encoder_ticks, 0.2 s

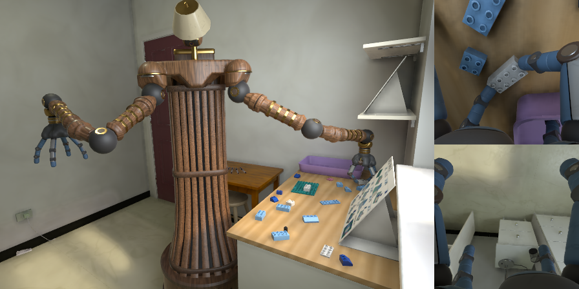R joints 17 64 76 123 -75 -115 -144, 230 -699 287, 0 0 -100, 98 17 0, 195, tips 0 -110 179, 109 0 179, 0 109 179, -109 0 179. L joints 57 61 79 55 -61 -82 -21, 153 988 19, 0 0 -100, 0 -100 0, 57, tips 0 37 170, 132 0 168, 0 -39 172, -133 0 168. Torso joints 370. Base. Camera 1487 -11 566, -98 8 -20, 9 100 -4
2242,2782,2908,3450,1198,737,415,195,0,-110,179,109,0,179,0,109,179,-109,0,179,2692,2747,2950,2677,1358,1116,1808,57,0,37,170,132,0,168,0,-39,172,-133,0,168,370,0,0,2048

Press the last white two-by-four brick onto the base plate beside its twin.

2242,2781,2907,3450,1198,737,415,195,0,-110,179,109,0,179,0,109,179,-109,0,179,2692,2747,2950,2677,1358,1116,1808,42,0,18,159,124,0,173,0,-10,156,-125,0,173,370,0,0,2048
